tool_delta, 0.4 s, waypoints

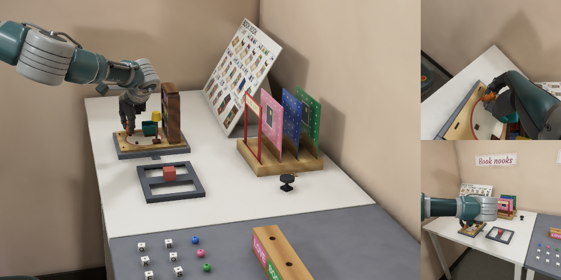R -221 611 1492, -1 99 12, -37 -11 92, 13, tips 15 31 124, 24 59 125, 5 58 125, -10 43 56, -22 42 51. Base. Camera 1462, 0 40 92, 100 -1 0

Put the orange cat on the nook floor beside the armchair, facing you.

R500499508500500500487t501515495i499495498m500490495r500499500l501499501 B500500500
